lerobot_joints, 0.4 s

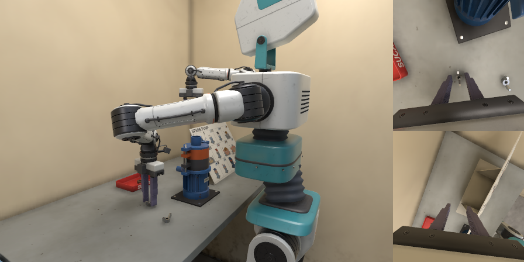R joints 115 37 -110 65 -70 95 -80, 566 -300 303, 0 0 -100, -97 -26 0, 50. L joints 79 37 -102 96 -101 73 -39, 459 172 21, 1 0 -100, -98 17 -1, 40. Torso joints 400. Base. Camera -190 880 457, 51 -84 -16, -85 -52 1
{"right_j1.pos": 115.1, "right_j2.pos": 36.7, "right_j3.pos": -109.6, "right_j4.pos": 64.7, "right_j5.pos": -70.4, "right_j6.pos": 95.0, "right_j7.pos": -79.6, "right_grip.pos": 39, "left_j1.pos": 79.3, "left_j2.pos": 37.3, "left_j3.pos": -101.9, "left_j4.pos": 96.0, "left_j5.pos": -101.1, "left_j6.pos": 72.7, "left_j7.pos": -38.7, "left_grip.pos": 31, "t1.pos": 399.8, "forward.pos": 0.0, "left.pos": 0.0, "turn_left.pos": 0.0}

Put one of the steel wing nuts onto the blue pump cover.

{"right_j1.pos": 115.1, "right_j2.pos": 36.7, "right_j3.pos": -109.6, "right_j4.pos": 64.6, "right_j5.pos": -70.4, "right_j6.pos": 95.0, "right_j7.pos": -79.6, "right_grip.pos": 39, "left_j1.pos": 78.8, "left_j2.pos": 37.0, "left_j3.pos": -102.0, "left_j4.pos": 95.4, "left_j5.pos": -101.3, "left_j6.pos": 72.3, "left_j7.pos": -39.1, "left_grip.pos": 0, "t1.pos": 399.8, "forward.pos": -0.1, "left.pos": 0.0, "turn_left.pos": 0.0}
